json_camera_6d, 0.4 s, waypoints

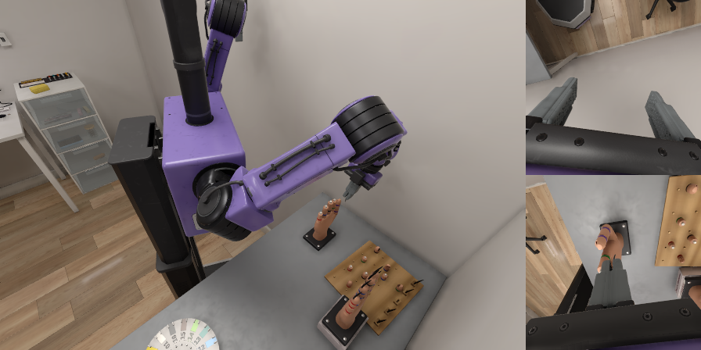R 292 65 826, -24 73 64, 64 62 -46, 2. L -106 -552 955, -1 75 66, -28 -64 72, 94. Base. Camera 816, 1 -75 -66
{"right": {"position": [0.292, 0.065, 0.826], "rotation": [0.730, -0.302, 0.613, 0.640, 0.618, -0.457], "gripper": 0.002}, "left": {"position": [-0.106, -0.552, 0.955], "rotation": [-0.960, 0.180, -0.216, -0.281, -0.637, 0.718], "gripper": 0.094}, "base": [0.000, 0.000, 0.000]}

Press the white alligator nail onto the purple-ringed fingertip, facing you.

{"right": {"position": [0.277, 0.049, 0.849], "rotation": [0.720, -0.311, 0.620, 0.645, 0.629, -0.434], "gripper": 0.000}, "left": {"position": [-0.105, -0.552, 0.954], "rotation": [-0.960, 0.180, -0.216, -0.281, -0.637, 0.718], "gripper": 0.094}, "base": [0.000, 0.000, 0.000]}
